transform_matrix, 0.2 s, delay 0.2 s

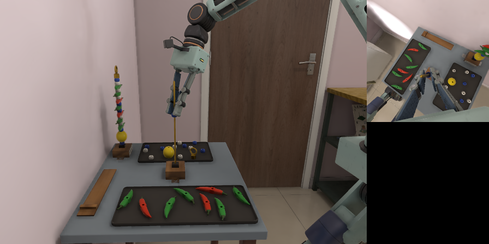R 542 -231 978, 32 27 -91, 64 -77 0, 17. Camera 598 501 1170, -10 -95 -30, -99 11 0
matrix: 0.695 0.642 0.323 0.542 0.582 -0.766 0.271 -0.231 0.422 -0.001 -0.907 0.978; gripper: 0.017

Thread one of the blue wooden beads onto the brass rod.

matrix: 0.695 0.641 0.324 0.543 0.583 -0.767 0.268 -0.231 0.420 0.003 -0.908 0.884; gripper: 0.011
